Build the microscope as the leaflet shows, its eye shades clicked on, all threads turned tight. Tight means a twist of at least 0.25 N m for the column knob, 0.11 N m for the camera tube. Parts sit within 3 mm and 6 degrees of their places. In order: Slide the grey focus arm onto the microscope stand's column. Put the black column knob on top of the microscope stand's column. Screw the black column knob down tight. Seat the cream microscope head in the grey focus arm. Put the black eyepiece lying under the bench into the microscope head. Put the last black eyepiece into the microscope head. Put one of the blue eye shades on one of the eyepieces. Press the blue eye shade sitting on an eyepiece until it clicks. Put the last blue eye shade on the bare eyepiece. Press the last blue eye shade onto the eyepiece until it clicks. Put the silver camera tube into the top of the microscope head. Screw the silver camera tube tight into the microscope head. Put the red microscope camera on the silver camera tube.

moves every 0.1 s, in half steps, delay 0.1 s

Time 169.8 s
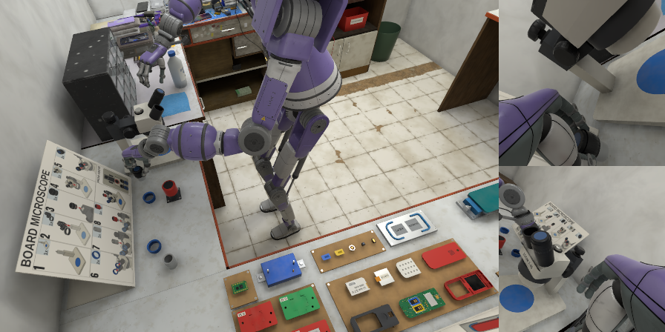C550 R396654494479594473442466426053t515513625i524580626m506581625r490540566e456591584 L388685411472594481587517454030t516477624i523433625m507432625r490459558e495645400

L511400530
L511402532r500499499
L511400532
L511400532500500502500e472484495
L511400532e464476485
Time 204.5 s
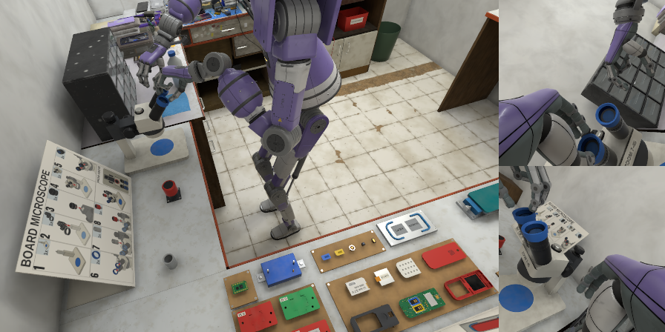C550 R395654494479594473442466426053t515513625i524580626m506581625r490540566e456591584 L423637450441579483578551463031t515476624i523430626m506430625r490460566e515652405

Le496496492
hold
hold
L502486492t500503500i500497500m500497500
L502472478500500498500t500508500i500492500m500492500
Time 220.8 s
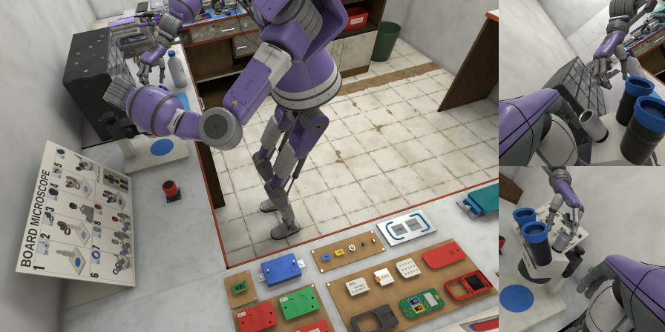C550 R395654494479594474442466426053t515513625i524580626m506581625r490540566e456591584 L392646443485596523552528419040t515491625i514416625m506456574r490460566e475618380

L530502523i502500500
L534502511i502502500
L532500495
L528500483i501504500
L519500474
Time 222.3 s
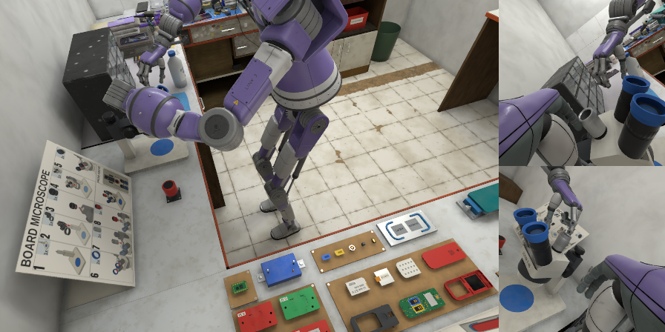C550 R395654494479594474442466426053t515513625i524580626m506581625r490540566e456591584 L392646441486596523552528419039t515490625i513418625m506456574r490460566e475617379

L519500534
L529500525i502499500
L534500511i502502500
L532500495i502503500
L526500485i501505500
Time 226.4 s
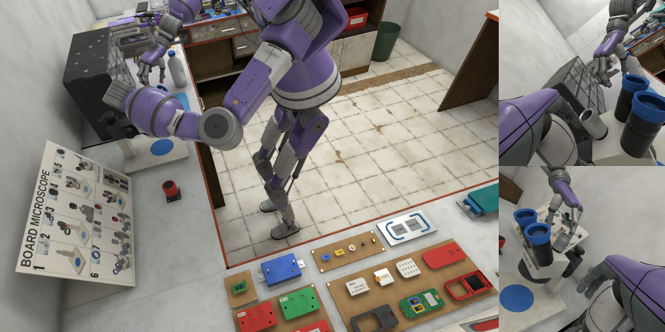C550 R395654494479594474442466426053t515513625i524580626m506581625r490540566e456591584 L392646441484596523551528419039t515491625i514417625m506456574r490460566e475617379

L519502532i502499500
L530502523
L534500509i502502500
L532500495
L528500483i501504500
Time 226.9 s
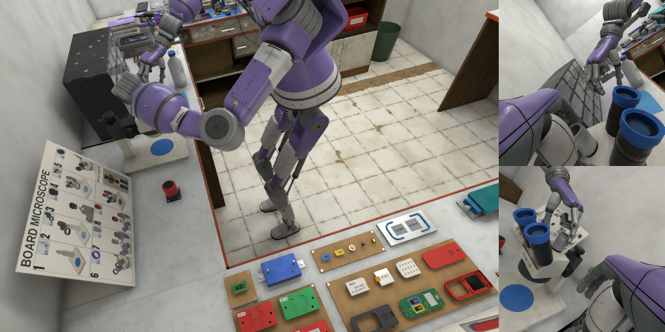C550 R396654494479594473442466426053t515513625i524580626m506581625r490540566e456591584 L398646447485596523551528419041t515491625i516413625m506456574r490460566e478619377

L519502472i500505500
L507500466i500506500
L493500466i499505500
L481500468i498504500
L468502477
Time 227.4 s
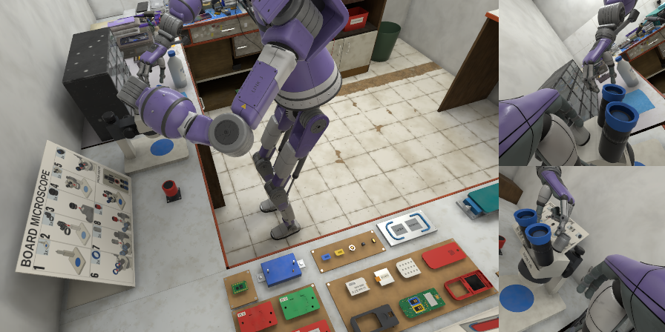C550 R396654494479594473442466426053t515513625i524580626m506581625r490540566e456591584 L401646440485596524550528418038t515491625i518419625m506456574r490460566e482618374

L462502489i497498500
L464500505i498495500
L470500517i498492500
L479500530i499491500
L491500536i500491500
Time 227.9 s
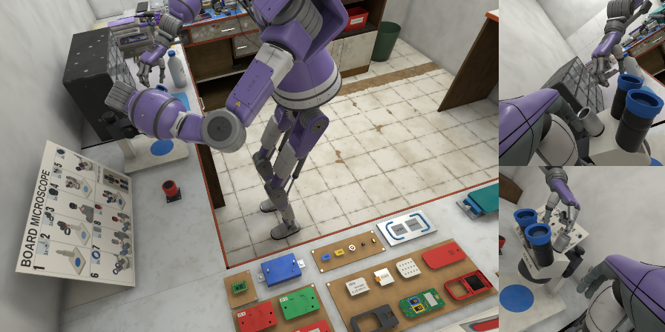C550 R395654494479594474442466426053t515513625i524580626m506581625r490540566e456591584 L392647439485596523551528419037t515490625i514421625m506456574r490460566e476617378

L505500536i501492500e492496506
L517500532e500498498
L528500521i502499500e510504492
L534500509i502502500
L532500495i501503500
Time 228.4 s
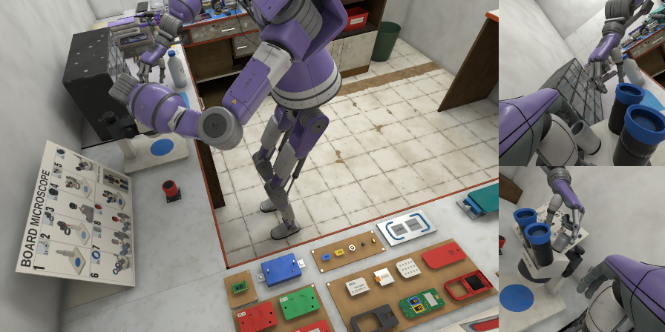C550 R396654494479594473442466426053t515513625i524580626m506581625r490540566e456591584 L396647447485596523551528419042t515491625i515411625m506456574r490460566e477618378

L526500485i501504500
L517500474i500505500
L511500468i500506500
L513500474i499506500
L516498490498500498500i498505500
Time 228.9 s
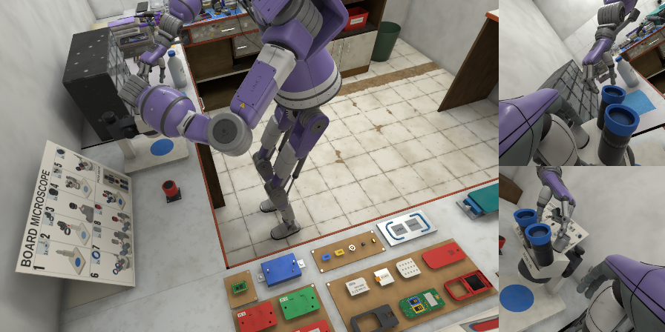C550 R396654494479594473442466426053t515513625i524580626m506581625r490540566e456591584 L402647441485596523551528419040t515491625i516415625m506456574r490460566e483618373

L510490520490500494500i499501500
L495480542482500490500i500499500
L477476548480500488500i500498500
L459476539478500486500
L445476525478500486500
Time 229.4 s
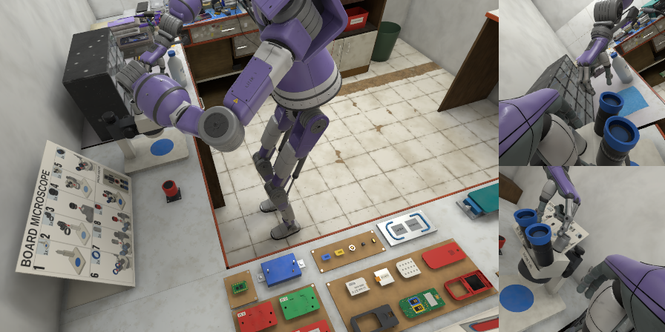C550 R395654494479594474442466426053t515513625i524580626m506581625r490540566e456591584 L400643448493599511553514416039t515490625i515416625m506456574r490460566e470612380

L442476513480500490500
L464486505488500494500
hold
L500500498
L500498498
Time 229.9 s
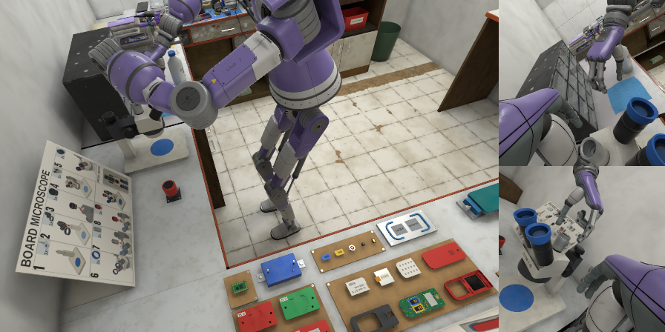C550 R395654494479594474442466426053t515513625i524580626m506581625r490540566e456591584 L391639450500600500553500415039t515490625i515416625m506456574r490460566e461605387

hold
Lt500503500i501496501m500500504
Lt500509501i503489501m499496522
Lt500516500i506483500m499474543
Lt500518498i506484498m500448545
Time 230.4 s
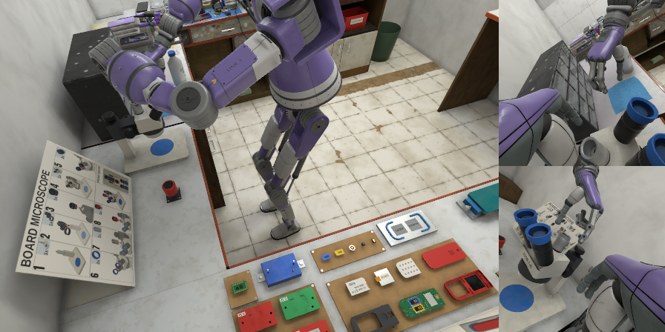C550 R396654494479594473442466426053t515513625i524580626m506581625r490540566e456591584 L391639450500600500553500415056t515499625i518405626m505452598r490460566e461605387

Lt500513498i506489498m501444528
Lm501463508
Lm501482500
hold
L500500500500494500500t500498501i500503501m500503500
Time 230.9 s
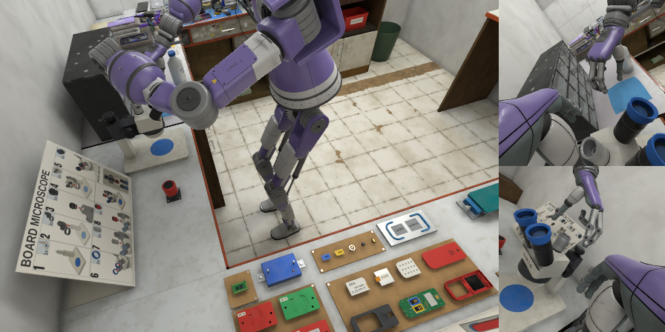C550 R396654494479594473442466426053t515513625i524580626m506581625r490540566e456591584 L391639450500600500553500415096t515512623i524394624m506395625r490460566e461605387

L500500500500460500500t500492501i500508501m500511499
L500502500498426500500t500487501i500511501m500511500
L500502502500412500500t500487501i500513500m500512500
L500500502502406500500i500511500m500513501
L498498502502406500500t500496499i500512500m500512500
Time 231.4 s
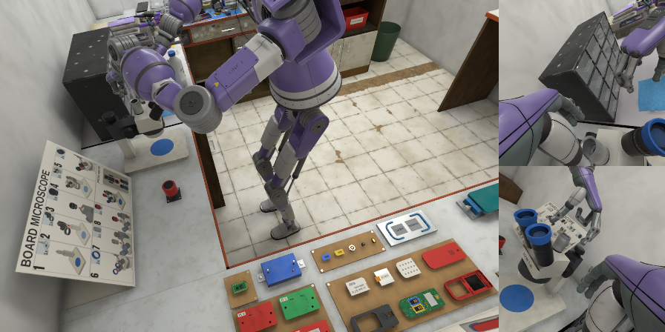C550 R396654494479594474442466426053t515513625i524580626m506581625r490540566e456591584 L391639450500600500593500463072t515497626i524410625m506411625r490460566e463608387

L498500502500406500500t500497498i500512500m500512500
L498500502500406498500t500492499i500510500m500505500
L498500502500408498500t500489500i500505500m500504500e471500567
L498500500500406498500t500499500i500501500e466488571
L500500500498406498500t500496500i500504500m500504499r500500499e463468567
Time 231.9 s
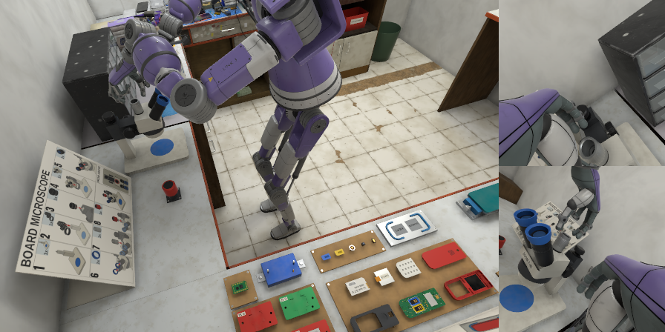C550 R396654494479594474442466426053t515513625i524580626m506581625r490540566e456591584 L391639450500600502588499548051t515488625i524422625m506422626r490460566e456609402

L500502500498408498500t500499500i500501500m500501500r500500501e463454565
L500500500498412500500t500495500e465438559
L500506498498444500500t500498500i500499500r500500501e477450536
L500512496498478500500t500493499i500503499m500503499r500500498
L502518498t500498500i500499500m500499500r500500499e498494498
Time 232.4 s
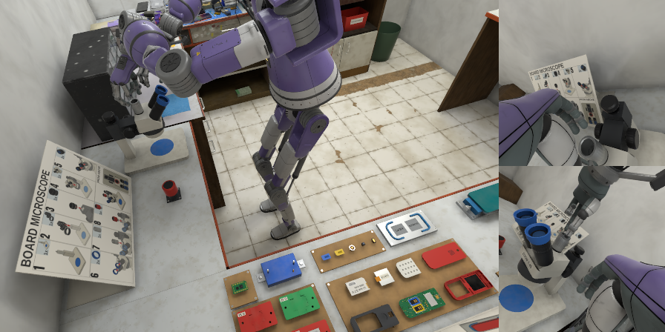C550 R395654494479594473442466426053t515513625i524580626m506581625r490540566e456591584 L391640450500600500546500589046t515485624i524424625m506424625r490460566e449599414

L502520500i500499500m500499500e498494496
L500518500r500500501e498494496
L498516500e500496498
L500512500
hold
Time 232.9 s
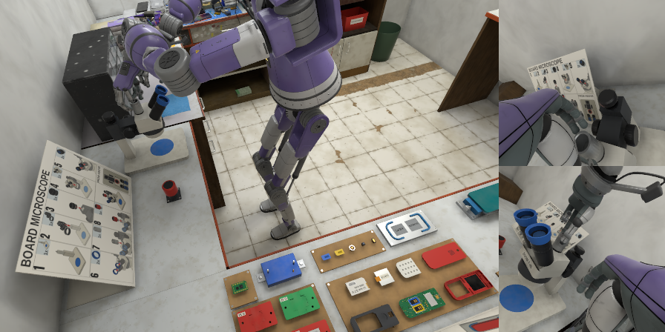C550 R395654494479594473442466426053t515513625i524580626m506581625r490540566e456591584 L391645450500600500547500589046t515484624i524423625m506423625r490460566e449598413

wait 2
Lt500497500i500503500m500503500
Lt500494500i500505500m500505500
Lm500505500
Lt500495500i500505500m500505500
Lt500496500i500505500m500505500
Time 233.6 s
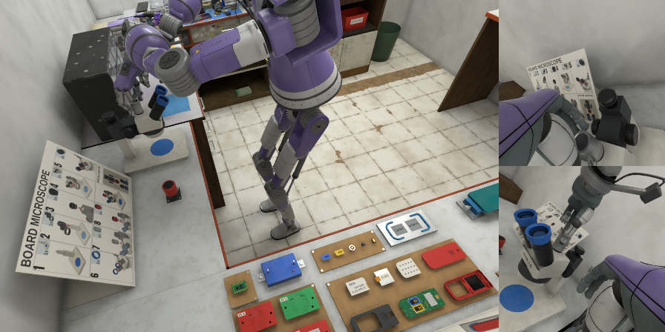C550 R396654494479594473442466426053t515513625i524580626m506581625r490540566e456591584 L391645450500600500547500588035t515478625i524428625m506428625r490460566e449598413

Lt500496500i500505500m500505500
Lt500496500i500505500m500505500
Lt500495500i500505500m500505500
Lt500499500i500501500m500501500
L500500500t501486496i499506498m500506497r500500499
Lt502473490i498512496m500512494r500500497
Lt504463485i497517494m499517492
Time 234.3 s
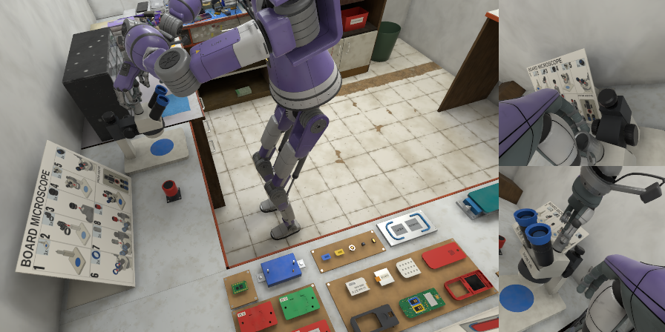C550 R396654494479594473442466426053t515513625i524580626m506581625r490540566e456591584 L391645450500600500547500588025t515473624i524434625m506434625r490460565e449598413

Lt503465485r500500497
Li498518494m499517493r500500497
hold
Lr500500497
hold
Lr500499497
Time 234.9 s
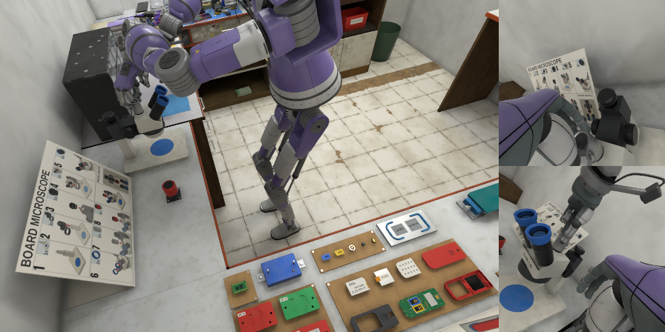C550 R395654494479594473442466426053t515513625i524580626m506581625r490540566e456591584 L391645450500600500547500588023t516472624i525435625m505434625r490460560e449598413

L500504498500506500500
L500508498500512500500e500492486
L500510498500518498500r500499498e498482480
L500508498500524498500e501486474
L500508498502530498500e505494468
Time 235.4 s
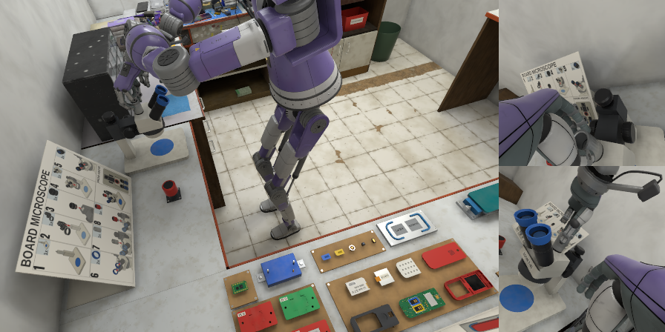C550 R396654494479594473442466426053t515513625i524580626m506581625r490540566e456591584 L391645450500600500558500582023t516472624i525435625m505434625r490458556e449595409

L500508498502536500500
L500508498500538500500
L500508498500538498500
L500508496500540498500
L500508498500540500500
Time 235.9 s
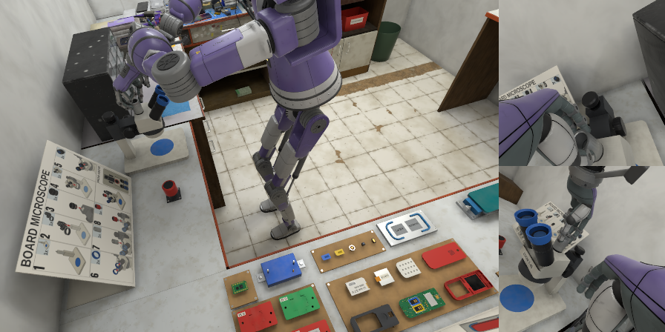C550 R396654494479594473442466426053t515513625i524580626m506581625r490540566e456591584 L391645450501600500582500557022t517472624i525435625m505435625r490458556e452594400

L500508498500540500500
L498508498500538500500
L498508498500524498500t499466486r500499500
hold
Lt497465486m501515494
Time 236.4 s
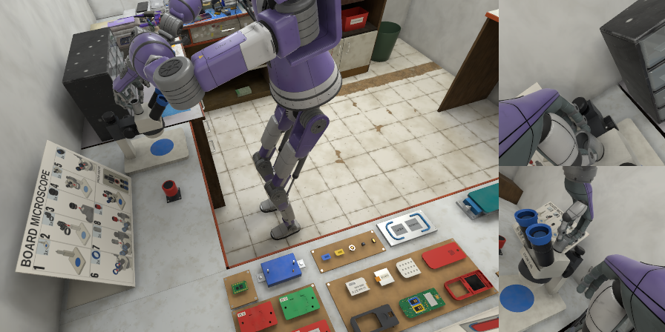C550 R396654494479594473442466426053t515513625i524580626m506581625r490540566e456591584 L391645450501600500593500536022t519473624i525435625m504436624r490457556e454593394

L498500500500500500500
Lt496465486
hold
hold
hold
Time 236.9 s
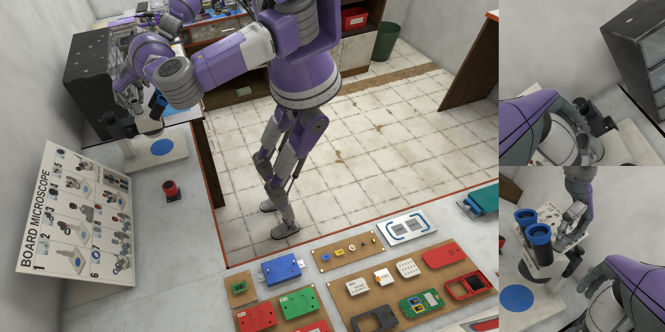C550 R396654494479594473442466426053t515513625i524580626m506581625r490540566e456591584 L391645450501600500593500536023t518473624i525435625m505436625r490457556e454593394

L498508500500508500500t496465485
L498512500500516500500
L498512500500526500500
L498512500500530500500
L498512498500522498500
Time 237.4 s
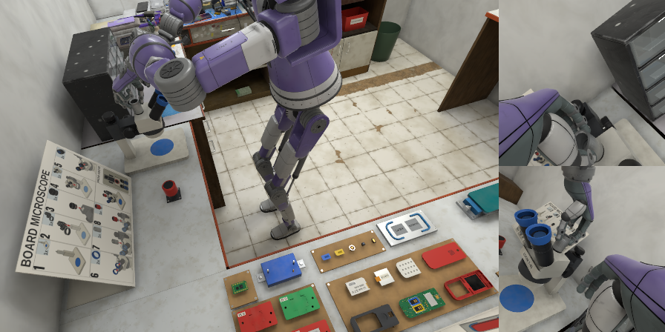C550 R396654494479594473442466426053t515513625i524580626m506581625r490540566e456591584 L391645450500600499598500521023t518473624i525436625m505436625r490457556e455593391

hold
Lt495465485
hold
Lt496473490i497512496m500511495
L498508498t498490498i499504499m500504499
L500504498500504500500t500501500i500499500m500499500
L500502498500502500500t500501500i501499500
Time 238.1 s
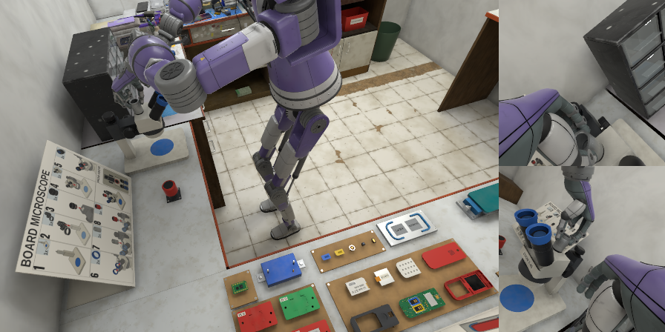C550 R396654494479594473442466426053t515513625i524580626m506581625r490540566e456591584 L391645450501600499599500517025t519475625i524435625m505435625r490457556e456593390

L500500500t499501500i500498500m500498500
L500498500t499501500i500498500m500497500
L500496500t498505500i500494500m500494500r500501501
L500480500t497510499i500489500m501489500r500501505
L500464496t497515499i500485500m501485500r500503507
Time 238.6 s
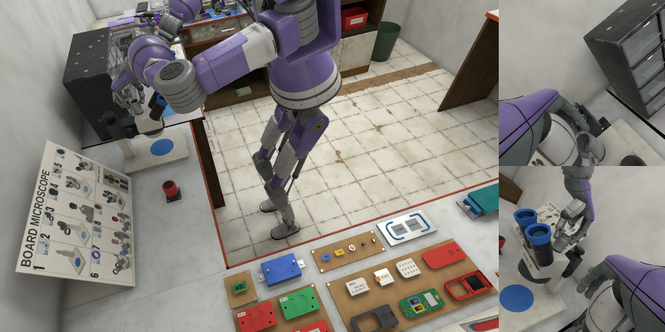C550 R395654494479594473442466426053t515513625i524580626m506581625r490540566e456591584 L391643450501600499599500517038t518481624i525428625m505428625r490458557e456592390

L505470468498506502500t498516500i499483500m501483500r500502507e513478468
L511490438496512504500i499487500m500487500r500501505e531484443
L516514418494514504500t499506500m500492500r500500503e545498431
L518530410494516506500e556508429
L522542418494518506500r500500501e559514433
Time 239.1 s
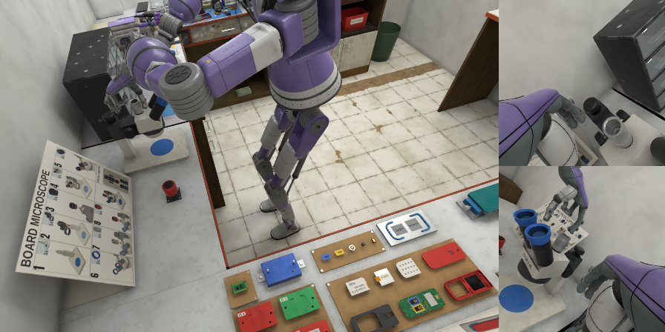C550 R396654494479594473442466426053t515513625i524580626m506581625r490540566e456591584 L394643433497600495600504507071t515496624i524410625m506410625r490460565e465590376

L528544423492520506500e561514439
L534552425490522508500e565514441
L540556429490526508500
L543558431490526508500
L543558431490526508500
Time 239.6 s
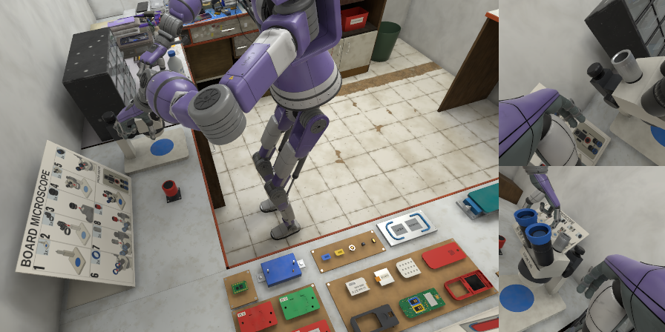C550 R396654494479594473442466426053t515513625i524580626m506581625r490540566e456591584 L403656413488599488598510485072t515497624i524410625m506410625r490460566e483594361

L545560431490526508500
L543558433490524510500
L543560433492524510500
L541560433492524508500
L537550443492520506500e546498485
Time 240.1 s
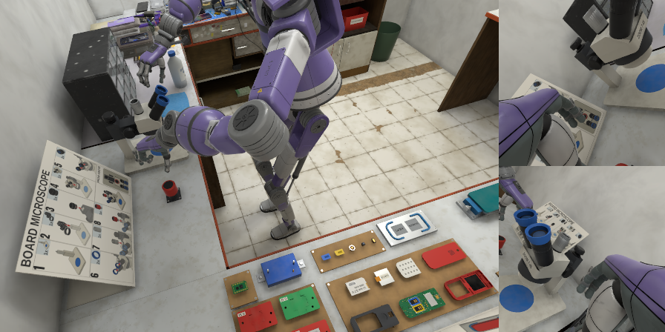C550 R396654494479594473442466426053t515513625i524580626m506581625r490540566e456591584 L414672395476596483591515461072t515497624i524410625m506410625r490460566e502597353

L529538457494516506500
L515520476496510504500
L504508492
hold
hold
L498518514500498500500t500495500i500503500m500503500
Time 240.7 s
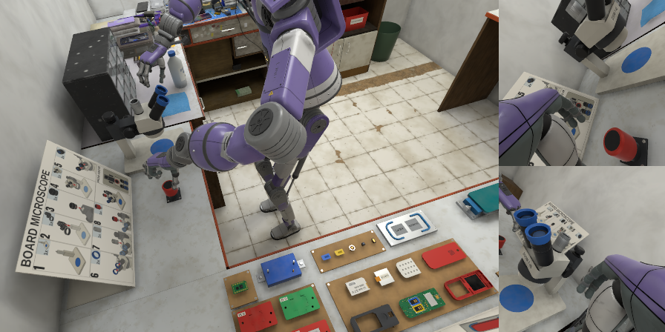C550 R395654494479594473442466426053t515513625i524580626m506581625r490540566e456591584 L418677389472594482587516453072t515497624i524410625m506410625r490460566e507597352

L497538526t500493500i500506500m500505500
L497556528500498500500
L498562522500498500500t500494500i500506500m500505500
L500558514t500495500i500505500m500505500
L500544504t500496500i500505500m500505500
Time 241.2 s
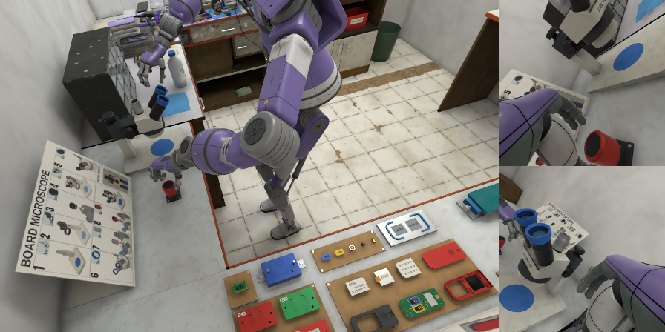C550 R395654494479594474442466426053t515513625i524580626m506581625r490540566e456591584 L418690394473595482588516454058t515489624i523417625m506416625r490460566e504608356

L500524500t500496500i500505500m500505500
Lt500496500i500505500m500505500
Lt500496500i500505500m500505500
Lt500496500i500505500m500505500
Lt500496500i500505500m501505500
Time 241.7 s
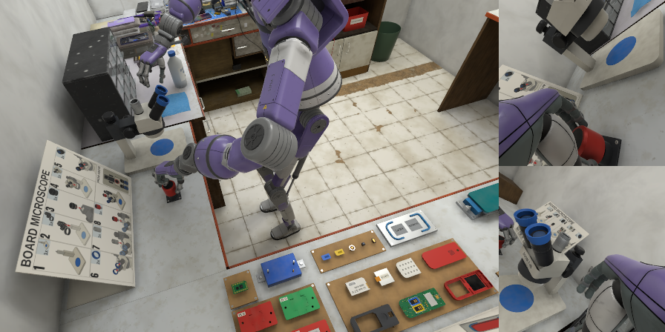C550 R396654494479594473442466426053t515513625i524580626m506581625r490540566e456591584 L418694394473594482588516454045t515483624i523425625m506423625r490460566e504610358

Lt500501500i500501500m501505500
Lt500495500i500501500m500501500
Lt501486498i500505499m500504499r500500498
Lt502478495i499509498m499507497r500500497
Lt502478495i499510498m500509497
Lt501478496i499512498m500512497r500500497
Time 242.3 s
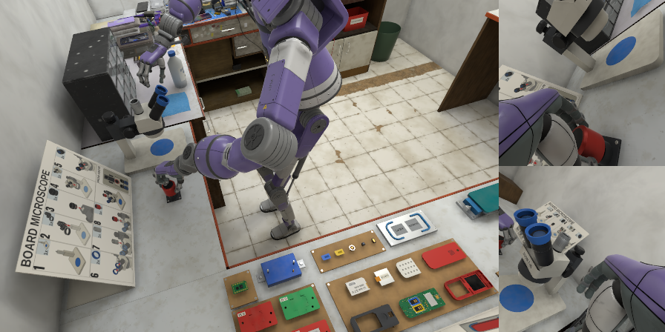C550 R396654494479594473442466426053t515513625i524580626m506581625r490540566e456591584 L418694394473594482588516454040t516481624i524427625m506425625r490460563e504610358

Lm500512497r500500497
hold
Lt502478495r500500497
L500496500
L500478500
